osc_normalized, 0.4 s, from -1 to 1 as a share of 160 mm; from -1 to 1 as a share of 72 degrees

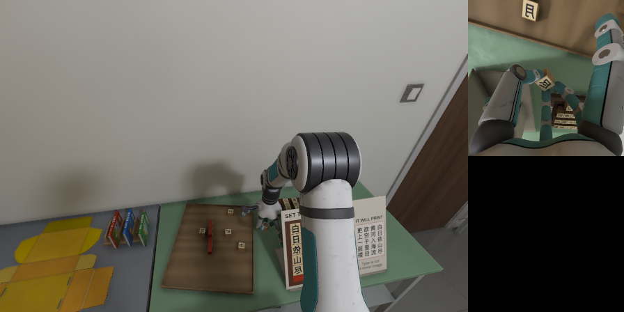R 569 -78 107, 0 1 -100, 58 -81 -1, 28, tips 0 -21 146, 102 -33 138, 13 18 147, -13 19 146, -107 -35 135. Base. Camera 29 169 876, 80 -16 -58, -20 -98 0

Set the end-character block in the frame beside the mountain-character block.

[0.214, -0.628, -0.026, -0.003, 0.001, -0.392, 0.84, 0.000, 0.000, 0.000, 0.000, 0.000, 0.000, 0.000, 0.000, 0.000, 0.000, 0.000, 0.000, 0.000, 0.000, 0.000, 0.000, 0.000, 0.000]
